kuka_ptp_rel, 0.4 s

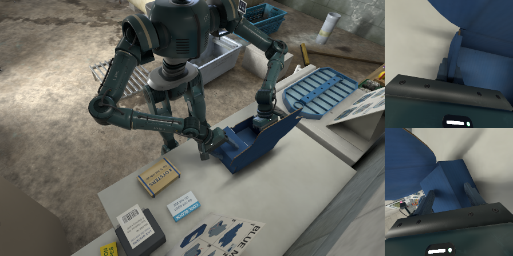R joints 60 52 -79 104 69 -34 -98, 524 -119 86, 47 58 -67, -29 -61 -73, 72. L joints 67 30 -87 90 49 -70 -117, 551 114 28, 41 -1 -91, -6 -100 -2, 9. Torso joints 447. Base. Camera 803 -549 802, -49 41 -77, 60 80 4

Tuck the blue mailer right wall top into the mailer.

R: PTP_REL {A1 5.07, A2 -5.82, A3 -3.17, A4 -1.52, A5 -7.96, A6 -12.24, A7 -0.55}
R: GRIP(59.0)
L: GRIP(0.0)
